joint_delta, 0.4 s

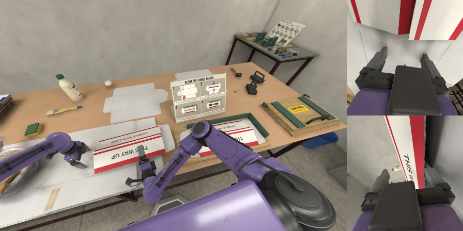R joints 68 0 53 103 -59 129 -13, 417 68 912, 97 12 -20, -21 0 -98, 94. L joints 95 60 54 86 -65 -69 -51, 507 399 865, -1 -1 -100, -100 4 1, 93. Torso joints 832. Base. Head -17 50. Camera 122 -25 1544, 62 -19 -76, -29 -96 0

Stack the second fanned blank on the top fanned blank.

R490474516470517485500446 L564553493517524438482501 B500500500
